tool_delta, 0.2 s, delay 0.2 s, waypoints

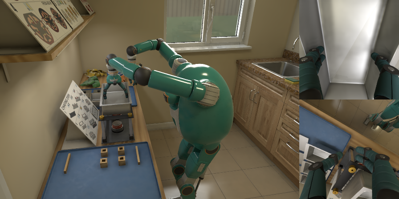R -130 573 1485, 0 100 -1, 65 0 -76, 31, tips 0 -24 145, 12 24 146, -12 23 146. L -222 565 1231, 1 100 0, -99 1 -17, 117, tips 0 65 146, 12 -69 147, -12 -70 147. Base. Camera 775, -1 43 90, 100 1 0

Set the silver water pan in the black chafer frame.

R500500500500500500501t500499500i500500500m500500500 L499500505500500500509t500526488i500478489m500478489 B500500500
